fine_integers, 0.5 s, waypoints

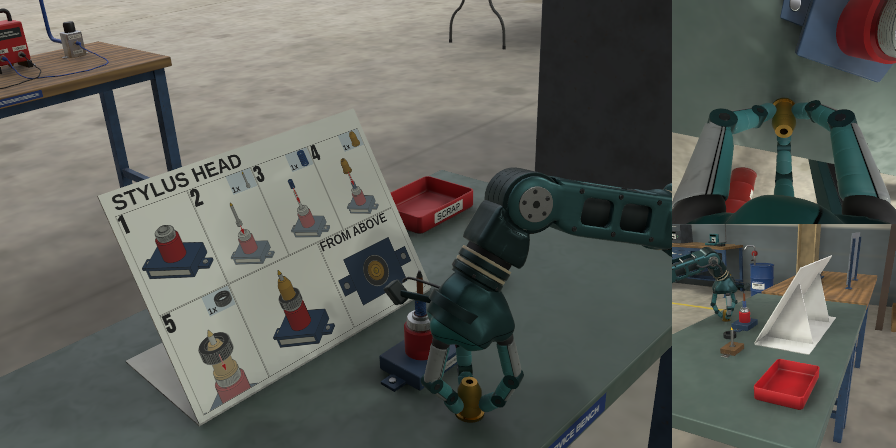R 371 439 886, 0 0 -100, -25 -97 0, 22, tips 0 -20 151, 17 10 151, -17 10 151. Camera -39 997 1448, 67 -60 -43, -69 -71 -8
37093,43934,88628,-31149,3935,18,2221,0,-1956,15136,1682,971,15138,-1665,961,15138

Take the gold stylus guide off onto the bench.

37106,43897,88844,-31141,3931,3,3922,0,-2740,15167,2401,1369,15165,-2388,1361,15166
